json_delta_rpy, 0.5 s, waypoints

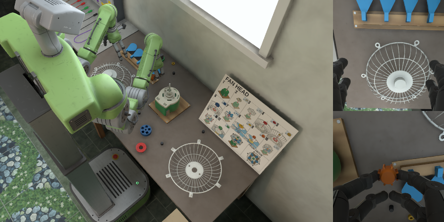R 513 87 90, 1 0 -100, 11 99 0, 23, tips 19 -20 146, 18 19 146, -18 8 142, -18 -9 142. L 420 323 167, 0 0 -100, 0 -100 0, 126, tips 18 74 147, 18 -74 147, -18 -74 147, -18 74 147. Base. Camera -127 -734 1350, 35 40 -84, 75 -66 0

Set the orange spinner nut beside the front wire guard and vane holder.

{"right": {"position": {"x": -64.0, "y": 39.0, "z": -56.2}, "rotation": {"roll": -0.2, "pitch": 0.4, "yaw": 20.6}, "grip": 0.07, "thumb": {"thumb_x": 0.0, "thumb_y": 9.0, "thumb_z": -2.9}, "index": {"index_x": 0.0, "index_y": -13.1, "index_z": -4.2}, "middle": {"middle_x": 0.0, "middle_y": -0.5, "middle_z": -0.1}, "ring": {"ring_x": 0.0, "ring_y": 0.5, "ring_z": -0.3}}, "left": {"position": {"x": -0.1, "y": -0.4, "z": 0.2}, "rotation": {"roll": 0.1, "pitch": -0.1, "yaw": 0.0}}, "base": {"forward": -0.4, "left": -0.3, "turn_left": 0.0}}
